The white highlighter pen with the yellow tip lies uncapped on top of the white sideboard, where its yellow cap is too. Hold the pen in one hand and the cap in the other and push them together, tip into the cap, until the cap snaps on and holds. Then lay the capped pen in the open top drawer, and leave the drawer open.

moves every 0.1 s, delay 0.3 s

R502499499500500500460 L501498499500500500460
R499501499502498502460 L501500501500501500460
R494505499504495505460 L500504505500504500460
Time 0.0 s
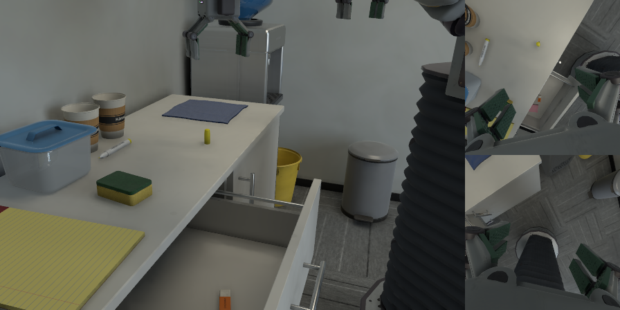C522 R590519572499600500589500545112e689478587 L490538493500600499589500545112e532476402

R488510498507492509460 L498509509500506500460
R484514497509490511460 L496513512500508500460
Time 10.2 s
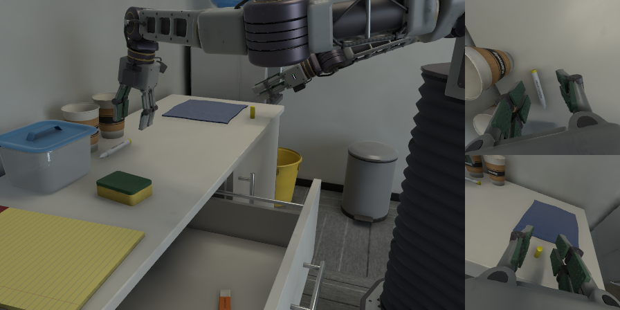C522 R521575575416550520523500597044e666518577 L435578502480598507593521469060e518515426

R502498500
hold
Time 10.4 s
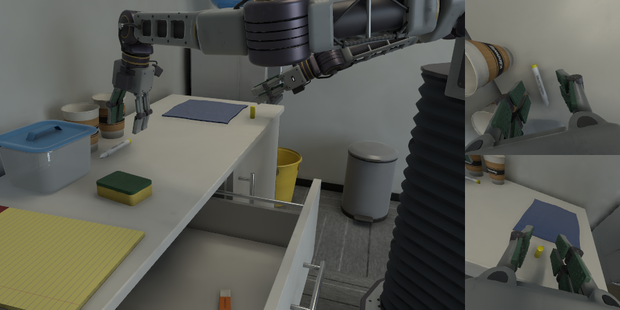C522 R520576575416550520523500597044e665518576 L433579500479598508591522466060e518515425

hold
R500502501 L500502500500500500466
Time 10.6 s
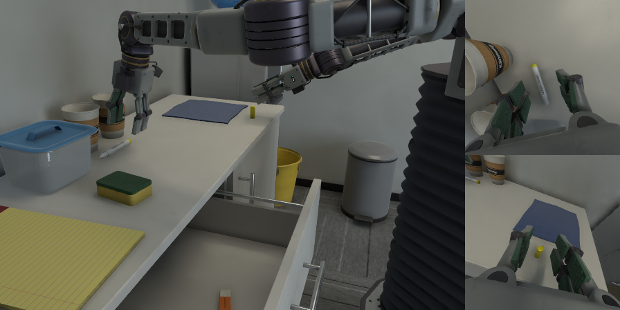C522 R520576575416550520523500597044e665519576 L433579500479597508591522466060e518515425

R498506502 L498507502
R496510502 L495512503
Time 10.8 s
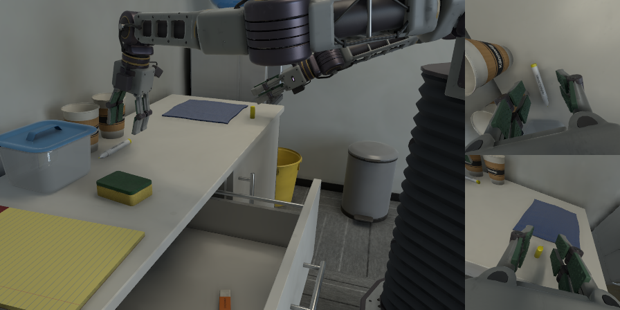C522 R520576575416550520523500597044e665519576 L433579500479597508591523466060e518515425

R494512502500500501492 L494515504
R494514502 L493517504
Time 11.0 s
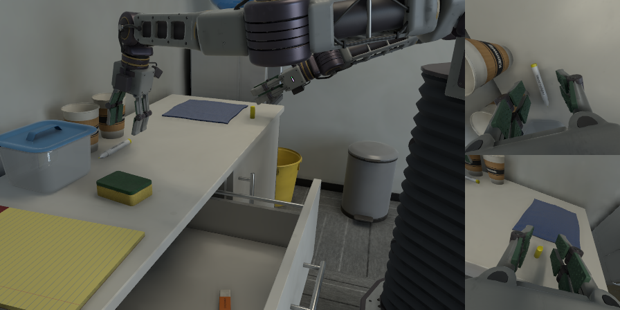C522 R520577576416550520523500597044e665519576 L433580500479597508591522466060e518515425

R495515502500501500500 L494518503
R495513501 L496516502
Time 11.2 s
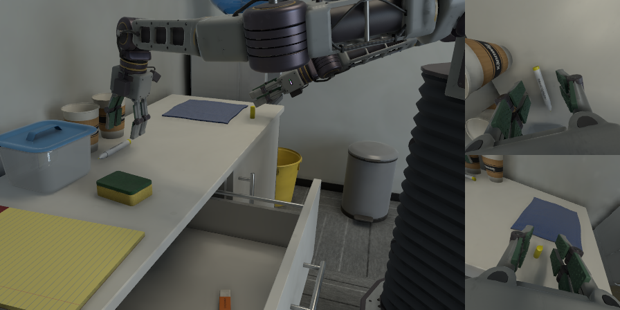C522 R518580576416550520523500597044e664520575 L431583501479598508591522466060e518518427

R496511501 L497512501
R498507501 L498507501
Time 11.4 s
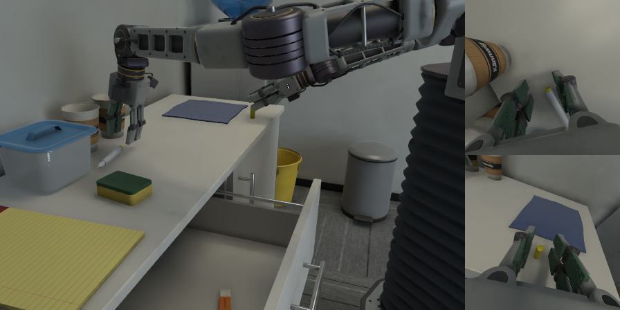C522 R517583577415550520523500597036e662523573 L430588502479598508591522466038e518521430

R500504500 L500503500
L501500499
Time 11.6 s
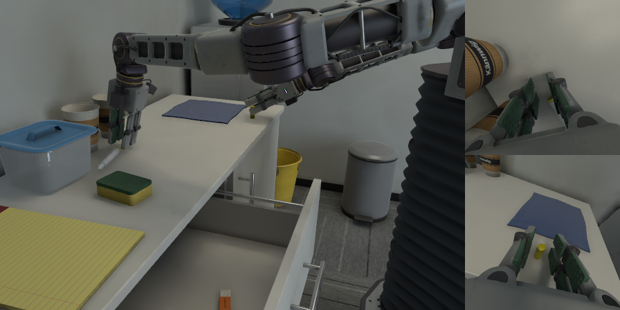C522 R515587578416550520524500597036e660524570 L428591502479598508591522466026e518523433

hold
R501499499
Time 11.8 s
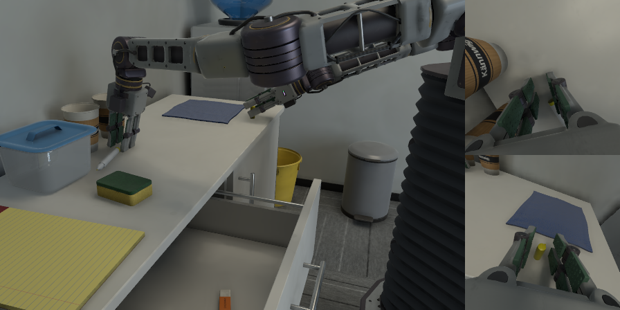C522 R515588578416550520524500597036e659526569 L428593503479598508591522466026e518525434

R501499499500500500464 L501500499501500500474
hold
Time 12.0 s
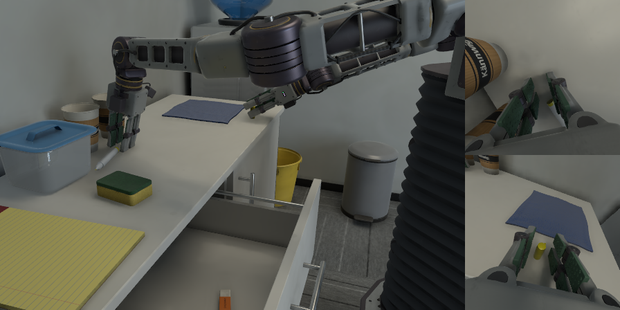C522 R515589578416550520524500597036e659526569 L428593503479597508591522466026e518525434

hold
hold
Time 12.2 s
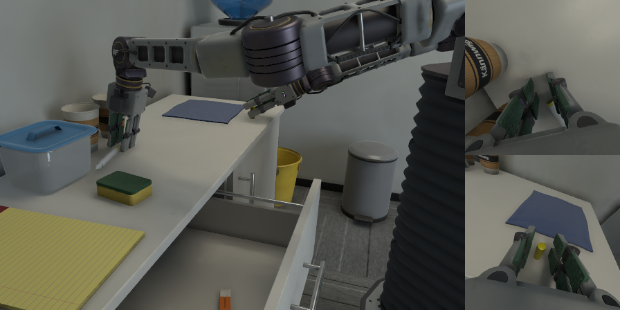C522 R515589578416550520524500597036e659526568 L428593503479597508591522466026e518525434

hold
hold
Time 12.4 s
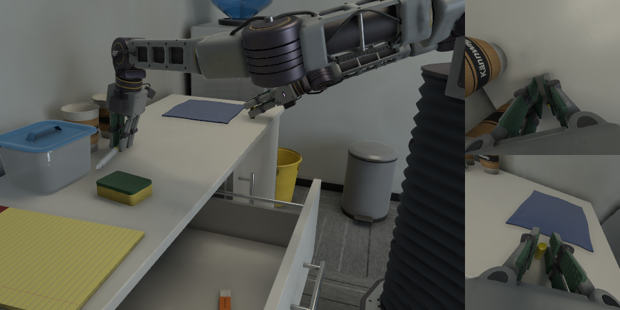C522 R515589578416550520524500597015e659526568 L428594502479597508591522466004e518525434

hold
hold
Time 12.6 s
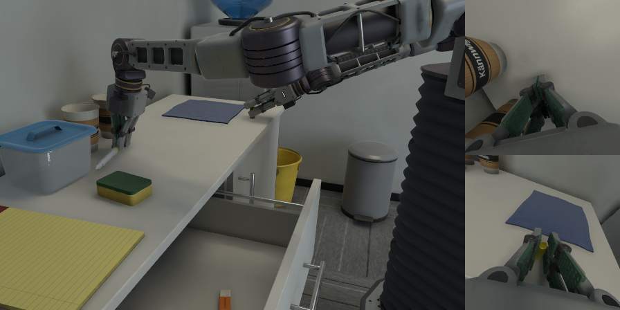C522 R515589578416550520524500597015e659526568 L428594502479597508591522466000e518525434

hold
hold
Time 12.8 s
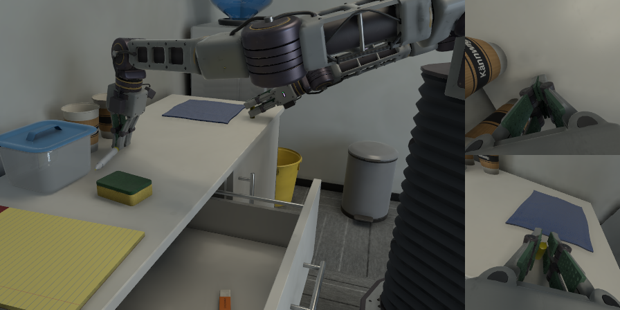C522 R515589578416550520524500597015e659526568 L428594502479597508591522466000e518525434

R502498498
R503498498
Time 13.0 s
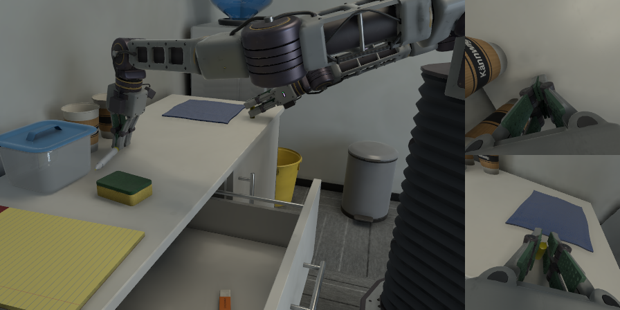C522 R515589578416550520524500597015e659526568 L428594502479597508591522466000e518525434

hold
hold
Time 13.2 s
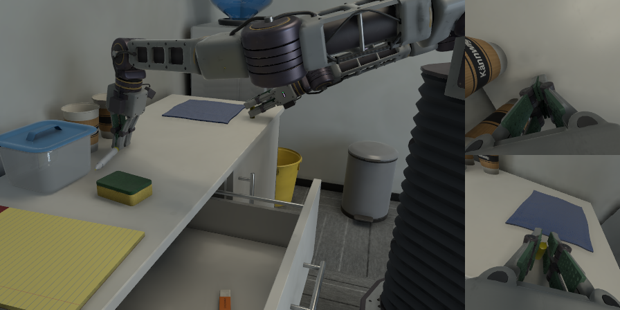C522 R515589578416550520524500597015e659526568 L428594502479597508591522466000e518525434

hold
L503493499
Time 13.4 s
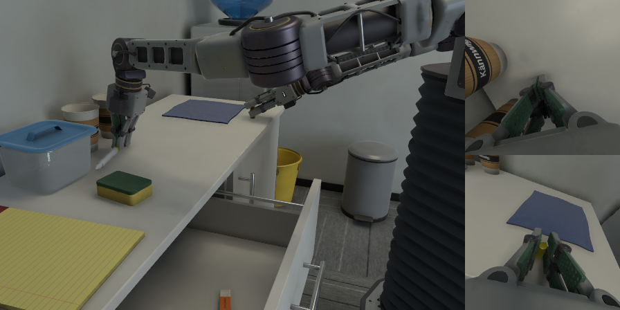C522 R515589577416550520524500597015e659526569 L428594502479597508591522466000e518525434

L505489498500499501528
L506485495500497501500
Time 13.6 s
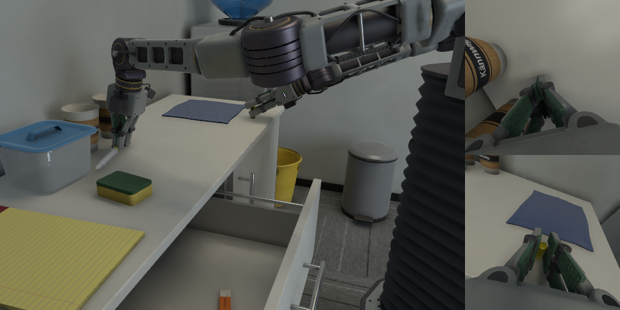C522 R515589578416550520524500597015e659526569 L428594502479597508591523466000e518525434

L506484492500496500500
L504484487500494499500
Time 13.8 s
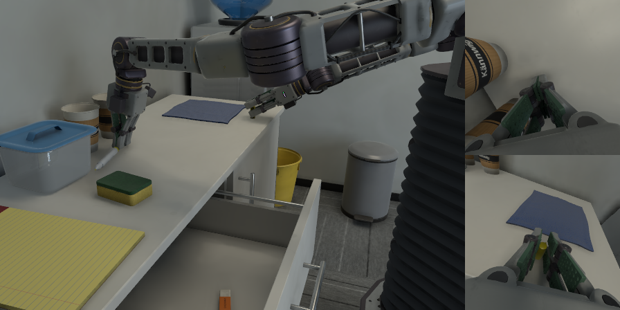C522 R515589578416550520524500597015e659526569 L428592502479597508591523466000e518525434

L503487483500493499500
L501491480499492499500
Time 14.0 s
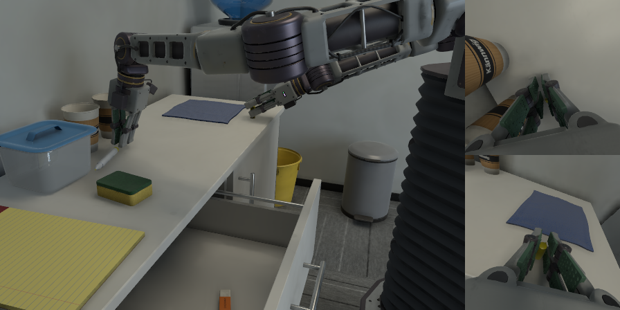C522 R515589578416550520524500597015e659526569 L429590501478597508592523469018e518523431

L500494479499492499500
L498499479500492499500
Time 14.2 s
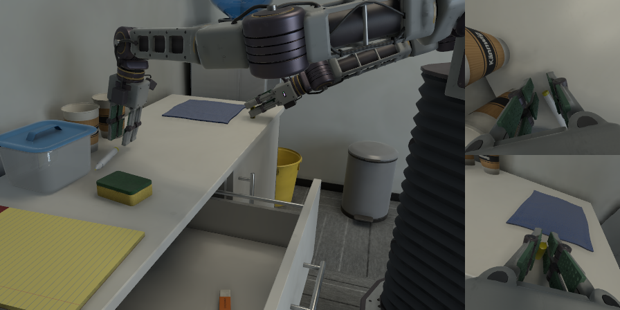C522 R515589578416550520524500597015e659526569 L430587500478597507593523472028e518521429

L496502479500492500500
L496508483500493500500
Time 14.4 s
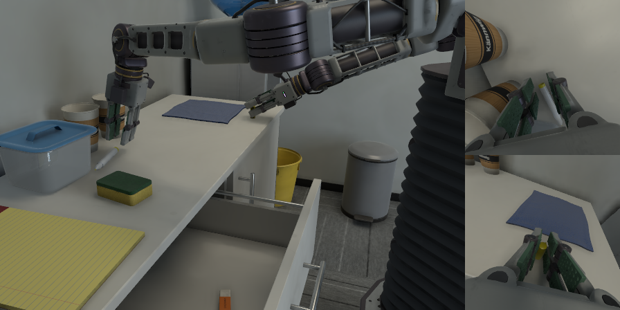C522 R515589578416550520524500597015e659526569 L430586495479598505595522478028e518518426

L496512488500494500500
L497513493
